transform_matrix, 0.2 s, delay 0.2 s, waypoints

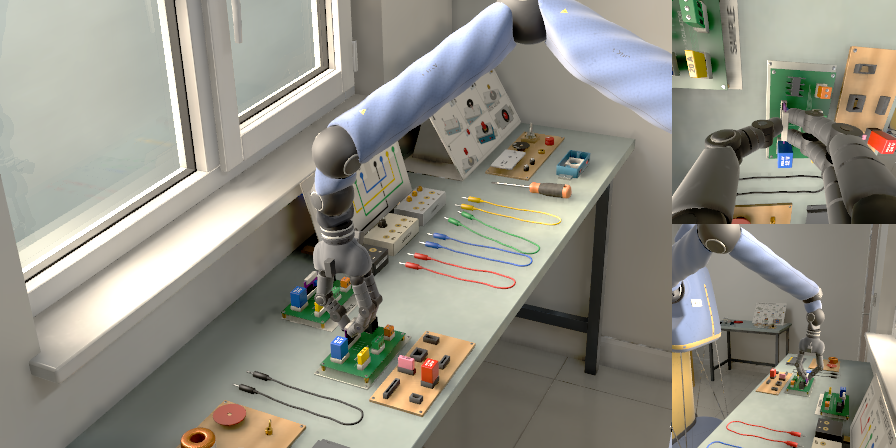R 801 -153 65, -8 0 -100, -100 2 8, 1, tips 0 -11 176, 15 12 178, -15 13 177. Camera 14 1255 1110, 44 -77 -46, -88 -47 -6
matrix: -0.022 -0.997 -0.079 0.801 -1.000 0.022 -0.001 -0.153 0.003 0.079 -0.997 0.065; gripper: 0.001; thumb: 0.000 -0.011 0.176; index: 0.015 0.012 0.178; middle: -0.015 0.013 0.177

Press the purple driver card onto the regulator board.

matrix: -0.022 -0.997 -0.078 0.801 -1.000 0.023 -0.002 -0.153 0.004 0.078 -0.997 0.061; gripper: 0.000; thumb: 0.000 -0.012 0.175; index: 0.015 0.011 0.177; middle: -0.015 0.012 0.177
